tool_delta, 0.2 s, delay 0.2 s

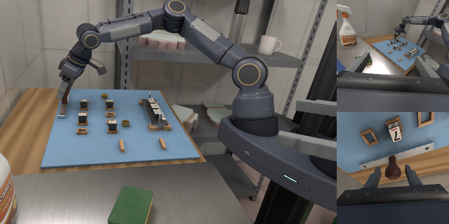R -333 352 827, -41 91 0, 0 0 -100, 58. L 222 154 348, -79 18 59, 57 -15 81, 110. Base. Camera 416, 5 42 91, 99 -12 0

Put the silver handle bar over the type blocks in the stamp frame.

R500500500500500500472 L500500500 B500500500
